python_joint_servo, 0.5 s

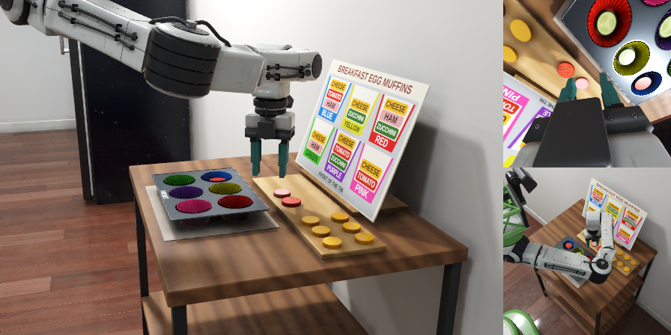R joints 45 76 -99 102 -105 85 -16, 752 67 81, 0 0 -100, -96 26 0, 46. Torso joints 519. Base. Camera 699 -1043 442, 1 95 -31, 100 -1 0
arm.servo_j([0.786, 1.327, -1.720, 1.787, -1.841, 1.487, -0.273])
arm.gripper.move(0.046)
torso.move(0.519)
base.move(0.000, 0.000, 0.000)

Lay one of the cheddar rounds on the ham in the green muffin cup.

arm.servo_j([0.801, 1.376, -1.717, 1.510, -1.757, 1.415, -0.936])
